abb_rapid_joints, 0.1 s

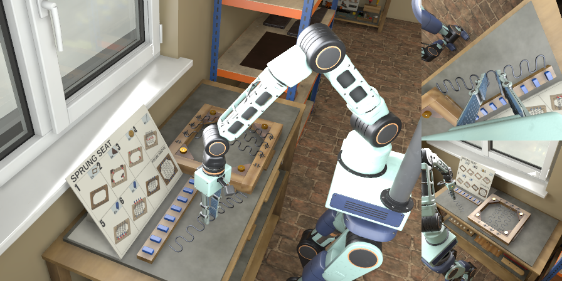R joints -44 38 -9 106 9 36 50, 416 290 108, 0 0 -100, 34 94 0, 25. Torso joints 411. Base. Camera 115 1137 1070, 28 -75 -60, -92 -38 5
MoveAbsJ [-43.5,37.9,-8.5,106.2,9.0,36.3,49.5], vmax, fine, tool0;
g_MoveTo 25.3;
Set_torso [411.2];
Set_base [0.0,0.0,0.0];

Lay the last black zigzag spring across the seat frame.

MoveAbsJ [-41.0,32.9,-11.3,108.4,10.0,40.0,51.9], vmax, fine, tool0;
g_MoveTo 17.7;
Set_base [0.0,-0.2,0.0];
